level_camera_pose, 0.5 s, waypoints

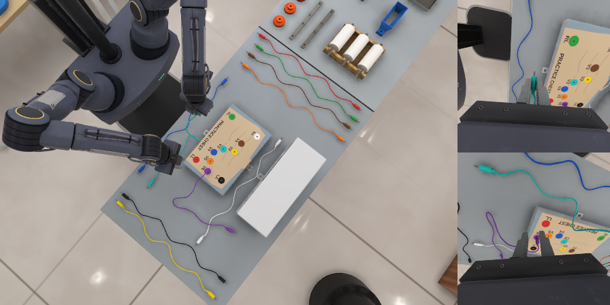R -190 1127 135, 25 97 -8, 28 0 96, 22. L -123 1118 330, -5 99 -9, 83 0 -56, 11. Base. Camera 2131, -1 99 15, 100 1 0
R453782284525597492528500596022 L469780333495599491583500444011 B500500500

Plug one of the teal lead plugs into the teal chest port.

R439787283486599498489501599022 L486776309471582451586500449000
